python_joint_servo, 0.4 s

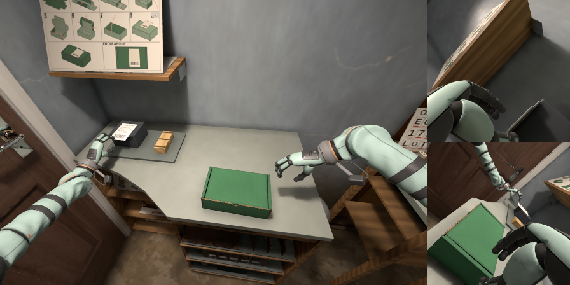R joints 53 57 -38 95 125 -75 -26, 508 -158 937, 3 17 -98, 14 97 18, 36, tips 13 15 104, 18 63 105, 4 63 105. L joints 23 54 -19 62 40 32 3, 628 510 894, 90 0 -44, -44 -1 -90, 31, tips 13 -18 105, 18 -61 106, 4 -61 105. Torso joints 236. Base. Head 8 34. Camera 152 13 1368, 74 11 -66, 14 -99 -2
right.servo_j([0.929, 0.998, -0.670, 1.663, 2.185, -1.315, -0.456])
right.gripper.move(0.036)
right.move_thumb(0.013, 0.015, 0.104)
right.move_index(0.018, 0.063, 0.105)
right.move_middle(0.004, 0.063, 0.105)
left.servo_j([0.403, 0.941, -0.326, 1.090, 0.697, 0.557, 0.055])
left.gripper.move(0.031)
left.move_thumb(0.013, -0.018, 0.105)
left.move_index(0.018, -0.061, 0.106)
left.move_middle(0.004, -0.061, 0.105)
torso.move(0.236)
base.move(0.000, 0.000, 0.000)
head.move(0.138, 0.590)

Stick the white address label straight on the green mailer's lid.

right.servo_j([0.929, 0.999, -0.670, 1.664, 2.185, -1.316, -0.456])
right.move_index(0.018, 0.064, 0.105)
left.servo_j([0.433, 0.936, -0.349, 1.052, 0.683, 0.569, 0.069])
